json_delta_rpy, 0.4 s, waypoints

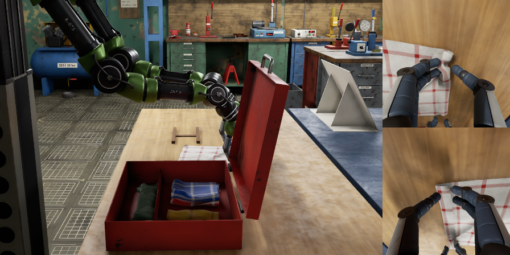R 687 -89 38, 8 0 -100, -100 0 -8, 21, tips 0 -19 145, 12 18 146, -12 19 146. L 687 122 37, 8 0 -100, 100 -1 8, 22, tips 0 20 145, 12 -20 146, -12 -19 147. Base. Camera 527 -1522 545, 0 96 -27, 100 0 0

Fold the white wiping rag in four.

{"right": {"position": {"x": -14.5, "y": 2.2, "z": 11.2}, "rotation": {"roll": 0.0, "pitch": 4.3, "yaw": 0.0}, "grip": 0.02, "thumb": {"thumb_x": 0.0, "thumb_y": 7.4, "thumb_z": -2.5}, "index": {"index_x": 0.0, "index_y": -5.6, "index_z": -1.5}, "middle": {"middle_x": 0.0, "middle_y": -5.6, "middle_z": -1.5}}, "left": {"position": {"x": -13.7, "y": -2.0, "z": 11.9}, "rotation": {"roll": -0.1, "pitch": 4.1, "yaw": 0.0}, "grip": 0.02, "thumb": {"thumb_x": 0.0, "thumb_y": -7.9, "thumb_z": -2.2}, "index": {"index_x": 0.0, "index_y": 6.4, "index_z": -1.2}, "middle": {"middle_x": 0.0, "middle_y": 7.7, "middle_z": -1.3}}, "base": {"forward": 0.0, "left": 0.1, "turn_left": 0.0}}
